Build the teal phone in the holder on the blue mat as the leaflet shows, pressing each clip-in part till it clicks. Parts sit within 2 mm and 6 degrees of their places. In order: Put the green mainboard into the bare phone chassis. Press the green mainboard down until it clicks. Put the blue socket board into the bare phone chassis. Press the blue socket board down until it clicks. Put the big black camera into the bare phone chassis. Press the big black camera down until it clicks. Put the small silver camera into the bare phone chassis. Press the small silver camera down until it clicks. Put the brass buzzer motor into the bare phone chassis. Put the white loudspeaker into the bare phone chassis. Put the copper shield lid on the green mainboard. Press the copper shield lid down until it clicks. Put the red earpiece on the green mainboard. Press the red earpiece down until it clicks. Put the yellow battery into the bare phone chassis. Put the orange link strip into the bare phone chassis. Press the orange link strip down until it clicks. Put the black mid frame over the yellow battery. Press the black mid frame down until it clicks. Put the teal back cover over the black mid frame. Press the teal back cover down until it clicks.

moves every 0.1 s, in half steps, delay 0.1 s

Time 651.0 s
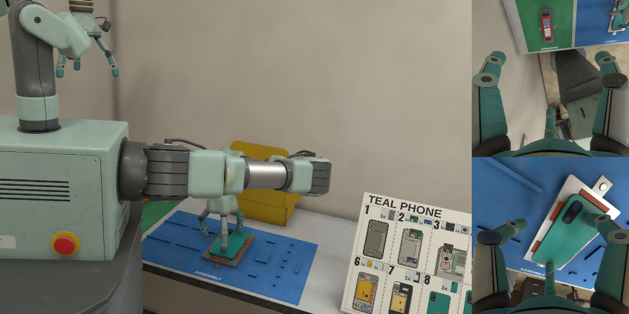C519 R505659515503600498593497464058t500469645i529515643m460523644e555588471 L404543526500600500600500507142t500582647i571459647m429459647e356510483

R500518508t500460504m465520507
R500490500t500457505i554531513m442533511
R504488490t500486499i554529504m441533502
R507486487t500497500i548526497m445530494
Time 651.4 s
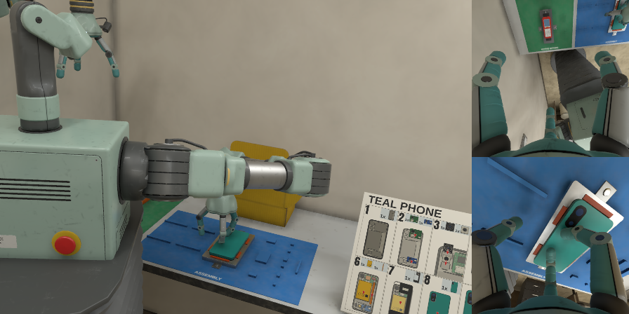C519 R503658517500600500594500465081t500437647i536522645m466521645e555587471 L403544527500600500600500507142t500582647i571459647m429459647e356510483

R507484490i535519492m458523489
R503476494i509505497m494503498
R499474496i488493504m518490506
R494478497i481489506m523487508
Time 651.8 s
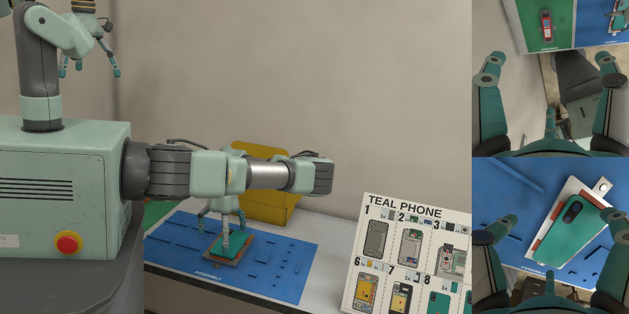C519 R505657516500600500594500465142t500436647i574543641m423544640e556586470 L405543527500600500600500507142t500582647i571459647m429459647e356509483

Ri484491505m517491505
R497490500i491495502m509495502
hold
R500496497m502499500
